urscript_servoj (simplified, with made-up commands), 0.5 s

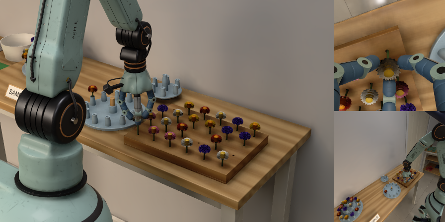R joints -6 6 135 -2 30 -34, 311 33 937, 0 0 -100, 75 67 0, 27, tips 0 -22 146, 18 10 147, -19 11 146. Torso joints 268. Base. Camera -748 -852 1713, 70 52 -48, 59 -81 -1
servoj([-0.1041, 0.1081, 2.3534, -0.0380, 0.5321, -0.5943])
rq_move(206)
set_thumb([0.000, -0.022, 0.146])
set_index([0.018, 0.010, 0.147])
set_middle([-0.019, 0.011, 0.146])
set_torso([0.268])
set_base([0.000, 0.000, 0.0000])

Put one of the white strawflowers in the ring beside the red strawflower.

servoj([-0.3446, 0.0924, 2.2125, -0.0869, 0.7047, -0.2742])
rq_move(232)
set_thumb([0.000, -0.019, 0.145])
set_index([0.013, 0.007, 0.144])
set_middle([-0.014, 0.009, 0.144])
set_base([0.000, 0.000, -0.0001])
